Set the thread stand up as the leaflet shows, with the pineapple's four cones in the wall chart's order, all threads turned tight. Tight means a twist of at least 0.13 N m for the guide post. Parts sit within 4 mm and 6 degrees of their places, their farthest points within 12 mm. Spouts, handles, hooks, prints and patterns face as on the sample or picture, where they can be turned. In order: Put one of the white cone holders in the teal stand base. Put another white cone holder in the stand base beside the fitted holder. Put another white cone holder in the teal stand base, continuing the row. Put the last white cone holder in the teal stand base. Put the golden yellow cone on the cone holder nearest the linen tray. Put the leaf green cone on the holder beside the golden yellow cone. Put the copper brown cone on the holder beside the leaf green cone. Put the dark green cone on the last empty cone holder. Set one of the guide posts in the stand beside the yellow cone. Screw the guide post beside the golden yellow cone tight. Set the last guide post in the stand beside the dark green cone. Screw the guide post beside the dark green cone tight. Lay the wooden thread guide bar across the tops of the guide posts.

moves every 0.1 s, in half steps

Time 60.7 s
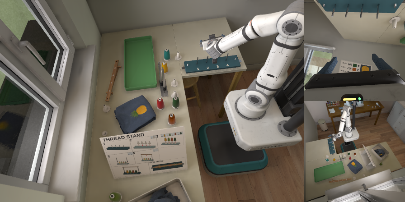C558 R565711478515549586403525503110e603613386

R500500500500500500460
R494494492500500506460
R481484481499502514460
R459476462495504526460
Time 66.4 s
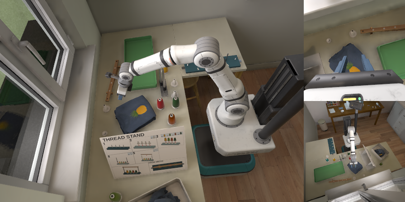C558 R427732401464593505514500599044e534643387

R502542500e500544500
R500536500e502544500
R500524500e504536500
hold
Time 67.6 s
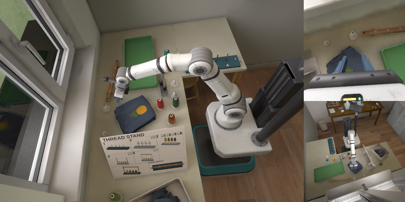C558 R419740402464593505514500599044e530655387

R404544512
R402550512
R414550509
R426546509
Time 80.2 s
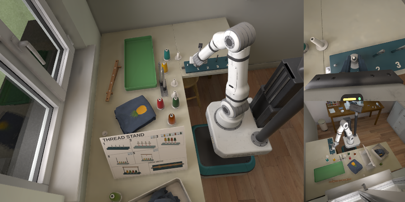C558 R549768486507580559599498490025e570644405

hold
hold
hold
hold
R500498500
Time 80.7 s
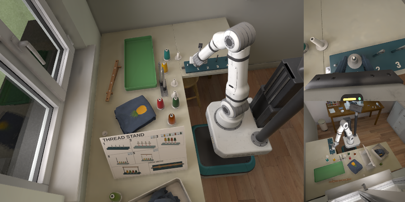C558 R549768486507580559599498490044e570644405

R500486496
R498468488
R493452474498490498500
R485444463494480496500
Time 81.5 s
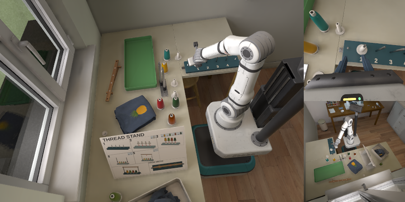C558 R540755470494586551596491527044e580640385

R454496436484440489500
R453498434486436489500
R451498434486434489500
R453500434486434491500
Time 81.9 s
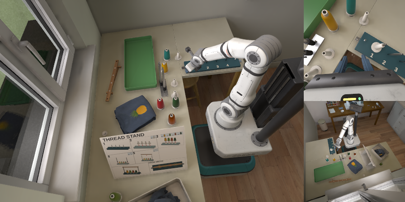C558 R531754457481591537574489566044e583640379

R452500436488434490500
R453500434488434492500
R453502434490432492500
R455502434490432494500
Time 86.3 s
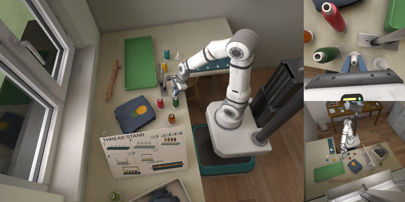C558 R506768423471595491471500596021e569641391

R542444544500534498500
R561450566500548498500
R573460579500558496500
R579468585500564496500
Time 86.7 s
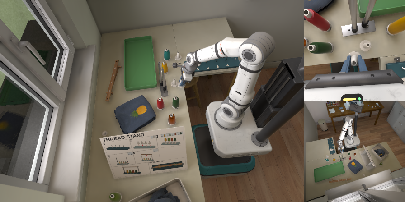C558 R518758436471596500505501600021e579640384

R579472587500568496500
R579476585500570498500
R577476583502570498500
R577478583502568498500
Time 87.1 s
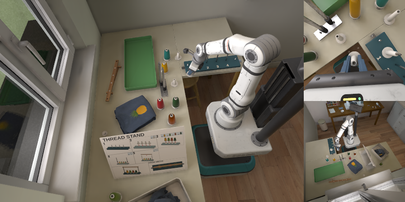C558 R534753453475596513550501586021e583640380

R577478583502568498500
R579478585500570498500
R581478585502570498500
R583480587502568500500
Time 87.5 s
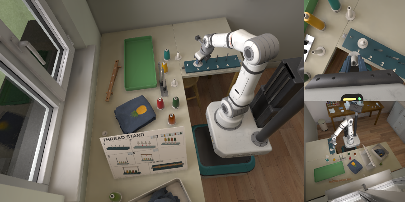C558 R550748470485596523584500554021e582640382

R581486583504560500500
R575492575502552500500
R558500562502540500500
R542510544502528500500
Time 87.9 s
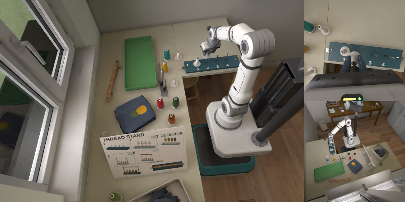C558 R563747484493596528597501523021e581640389

R525514527502518500500
R512512512502510500500
R504508504
R500506502500502500500
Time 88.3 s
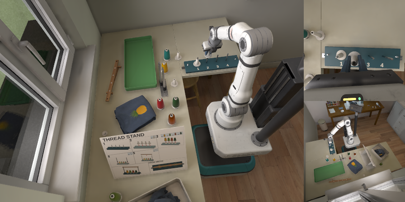C558 R566750486495595529599500517021e581641393

R500504502500502500500
hold
hold
hold
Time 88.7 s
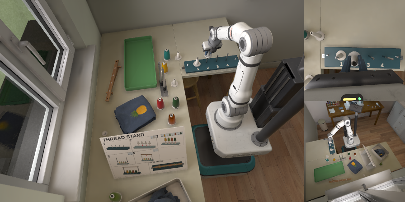C558 R566750486495595529599500516021e581641393

R500510500
R500520498502500500500
R500536500
R500544500
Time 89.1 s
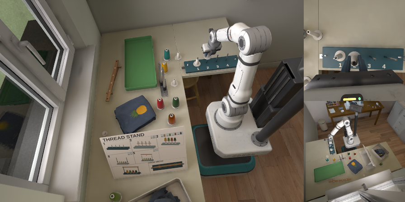C558 R566755486495595530599500516021e581641395

R500554500
R500558500
R500552500
R500542500
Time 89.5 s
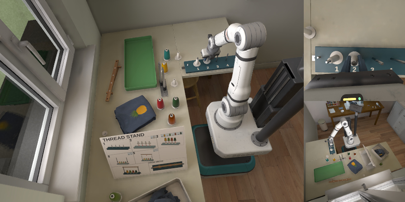C558 R566766486495595530599500516021e580643404

R500530500
R500520500
R500510500
hold
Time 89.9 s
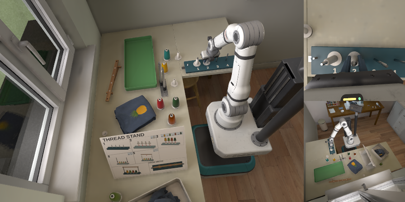C558 R566769486495595530599500516021e579644407

hold
R500500500
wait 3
R500500500500500500523
hold
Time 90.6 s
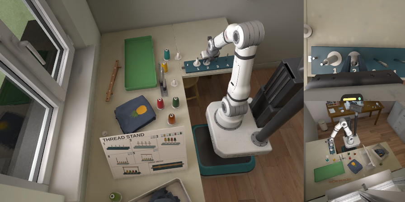C558 R566769486495595530599500516021e579644407

hold
hold
hold
hold
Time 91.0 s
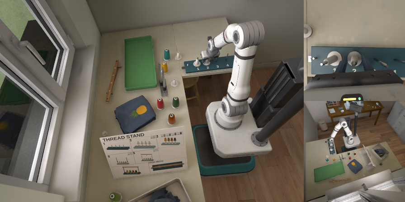C558 R566769486495595530599500516044e579644407

R500494498
R500480490
R497462480500498500500
R493444468500494500500
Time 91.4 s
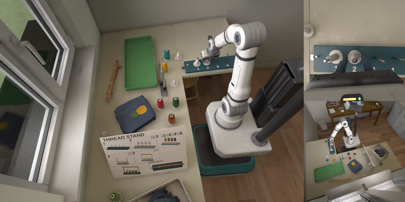C558 R566766484495595530599500517044e580643403

R478444457500490500500
R456464446500484500500
R432490439500478500500
R416510437500472500500
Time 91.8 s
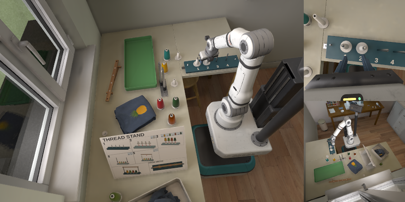C558 R558758474492595530596500527044e581640389

R408514437498468500500
R404508442498466502500
R400498444500464502500
R400490446500464502500
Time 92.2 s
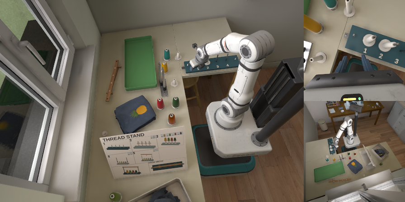C558 R539759462485595527588500548044e580640386

R398486448500464500500
R398484450498466500500
R402488452498470502500
R412496457498476502500
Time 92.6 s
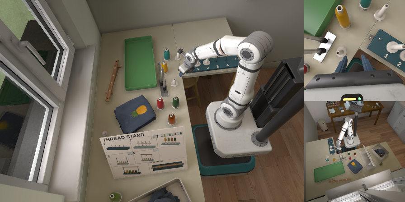C558 R519756452480595523574500567044e578640385

R431506465500480502500
R451512476500486502500
R471514487500492502500
R486512495498496500500
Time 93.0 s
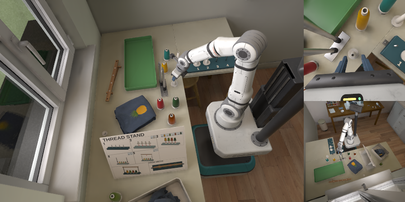C558 R509758446477595521567500574044e574641388

R492508496
R496504498500498500500
hold
R500502500
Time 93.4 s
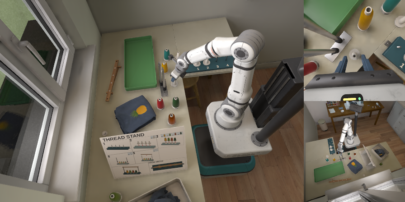C558 R507760446477595520566500575044e573641389

hold
hold
hold
R498516502
R496534504
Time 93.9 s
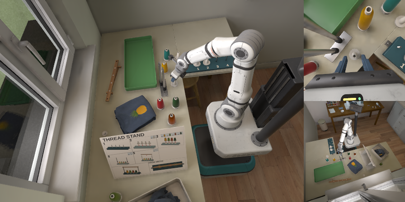C558 R507761446477595520566500575044e572641389

R494550504
R494552504
R494544504
R496532504
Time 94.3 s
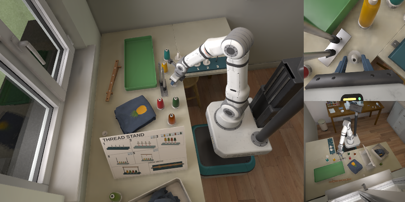C558 R506771447477595520566500575044e565643396

R498518502
R500510500
R500504500
R500502500
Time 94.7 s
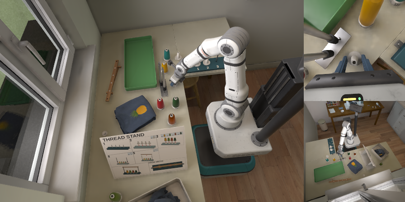C558 R506773447477595520566500575044e563644398

hold
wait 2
R500500500500500500474
hold
hold
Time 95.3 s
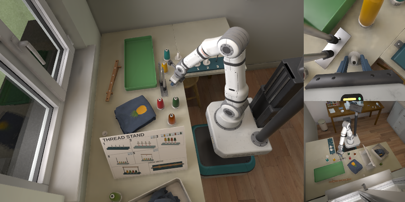C558 R506774447477595520566500575032e562644398

hold
hold
hold
R502492502
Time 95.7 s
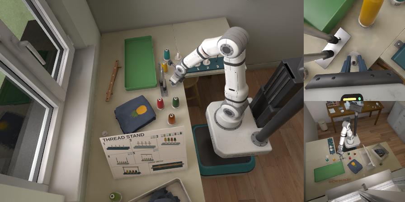C558 R506774447477595520566500575021e562644398

R506478508500500500496
R521458513500504500500
R541442518500510500500
R567438520500518500500
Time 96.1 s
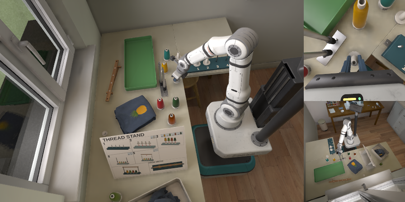C558 R511764450478595521569500572020e569642393

R591448519500524500500
R605462516500528500500
R613470516500532498500
R613474520500534498500
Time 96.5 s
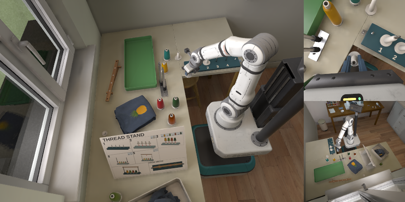C558 R532757454482595525582501557020e582640382

R611476532500534498500
R608476544500534498500
R602474556500536498500
R597474566502536498500
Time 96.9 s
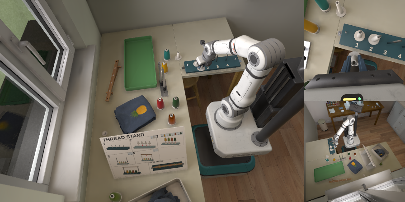C558 R553751463488595528593501536020e585640375

R591476573502536498500
R587478579500534498500
R585478581500532498500
R583484577500530498500
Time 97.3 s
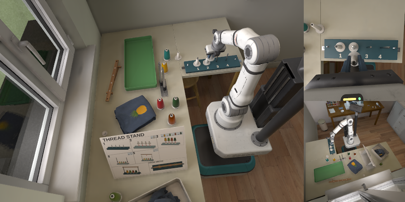C558 R571747478495595530599501513020e583640381

R575494567502524498500
R560504550502518498500
R543512532500512500500
R527514517500508500500
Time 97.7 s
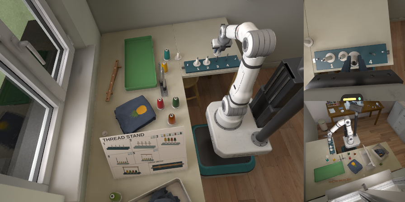C558 R582748487499595530600501502020e583640390

R514514507
R506508502
R502504498500502500500
hold
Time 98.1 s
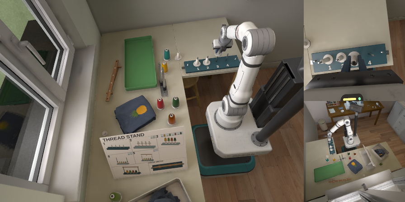C558 R583749487500595531600500500020e583641392

R500502500
hold
hold
hold
R500508500502500500500
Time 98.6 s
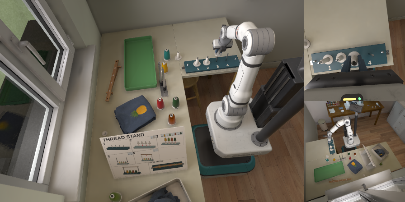C558 R583750487500595531600500500020e583641393

R500520500506500500500
R500534500
R500544500
R500554500
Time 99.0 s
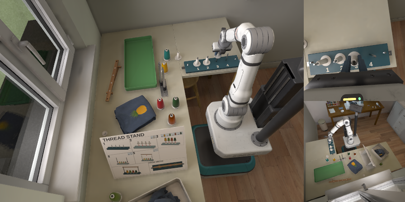C558 R583756487500594533600500500020e583641396

R500558500
R500554500
R500546500
R500532500
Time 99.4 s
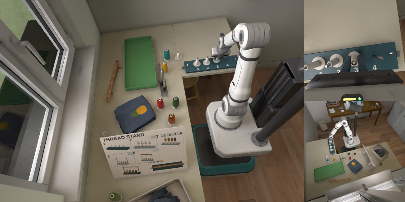C558 R583767487500594533600500500020e583643404

R500522500
R500510500
hold
hold
R500502500500500500523
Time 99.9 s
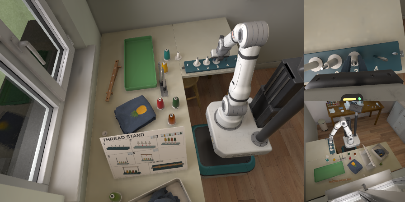C558 R583769487500594533600500500020e583643406

hold
hold
hold
hold
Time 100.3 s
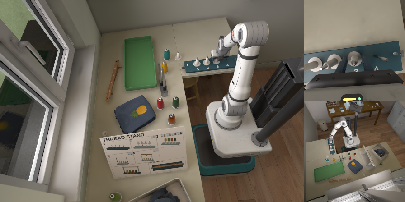C558 R583770487500594533600500500043e583644407

hold
R500490502
R500472504
R496446506500498500500
R488420510500494500500
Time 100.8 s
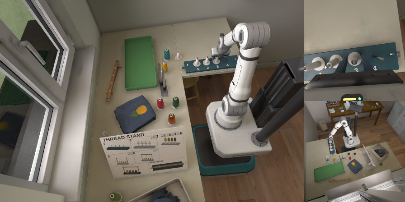C558 R583764488500594533600500501043e583643403

R471412517500490500500
R445422524500486500500
R417448527500482500500
R399472528500480500500
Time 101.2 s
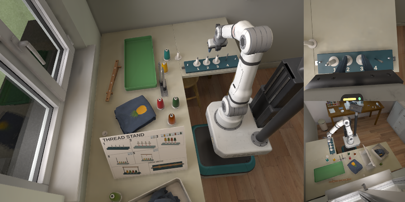C558 R573749492497594533600500510043e582641396

R391492526500478500500
R389504526500476500500
R389512526500476502500
R389518526500478502500
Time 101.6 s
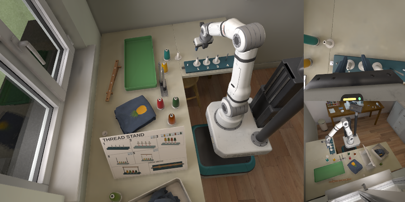C558 R551749498492594532597500525043e577643403

R391522524500478502500
R391526524500478500500
R401528524500480500500
R415530523500484502500
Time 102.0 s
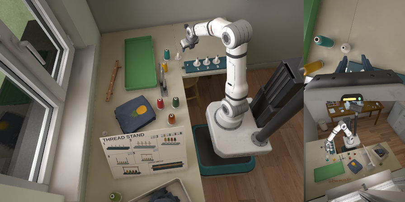C558 R529754502488595530592499539043e568647413

R437528518500488502500
R458524514502492502500
R476518509
R488510504500498502500
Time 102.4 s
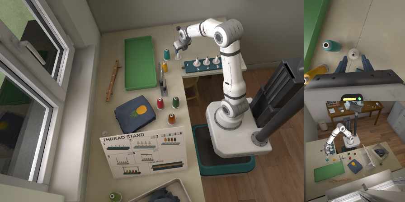C558 R519759505485594530589500545043e563650419

R494506502500498500500
R498504502
hold
hold
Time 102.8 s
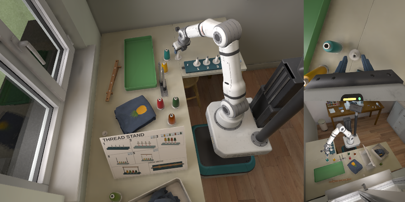C558 R518760506485594530589500546043e562651420

hold
R498516502
R496534506
R496552508
R496554508
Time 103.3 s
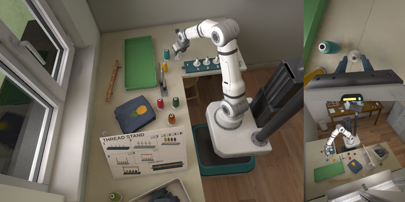C558 R518766507485594530589500545043e561653424

R498544506
R496530506
R498518502
R498510502
